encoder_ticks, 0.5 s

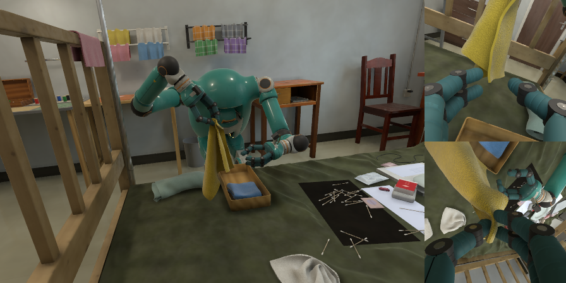R joints 107 70 -30 83 104 -93 -80, 636 -189 396, 14 57 -81, -57 71 41, 0, tips 0 -12 145, 12 5 148, -12 5 147. L joints 75 17 -1 77 92 -74 38, 618 -58 226, 3 -99 -10, -96 -5 28, 30, tips 0 24 146, 12 -23 147, -12 -23 146. Torso joints 171. Base. Camera 1448 -365 597, -93 19 -32, 22 97 -6
3271,2841,1707,2995,3236,988,1133,0,0,-12,145,12,5,148,-12,5,147,2897,2242,2035,2925,3099,1202,2482,30,0,24,146,12,-23,147,-12,-23,146,171,0,0,2048

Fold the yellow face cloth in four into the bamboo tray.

3271,2841,1707,2995,3236,988,1133,0,0,1,141,12,-6,143,-12,-3,143,2919,2194,2006,2873,3070,1242,2453,30,0,25,146,12,-23,147,-12,-23,146,171,0,0,2048
